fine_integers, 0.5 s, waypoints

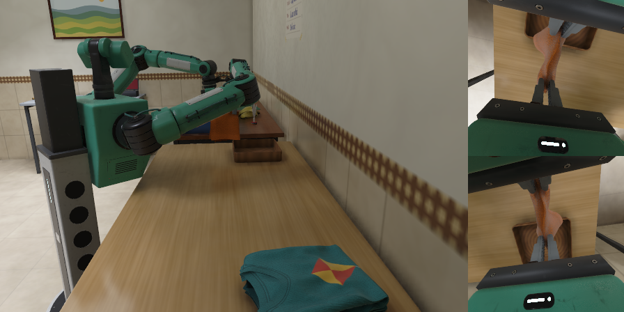R 650 -46 213, -8 6 -99, 60 80 0, 8. L 571 17 210, 8 -6 -100, -60 -80 0, 10. Base. Camera -428 -1305 497, 62 73 -29, 76 -65 -2
64962,-4615,21312,-9550,-28901,-555,791,57130,1748,20995,29534,-9750,1422,984,0,0,0

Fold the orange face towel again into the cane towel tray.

69978,-6916,21247,-9577,-28967,-549,429,62150,-620,20927,29534,-9727,1475,509,-8,4,5
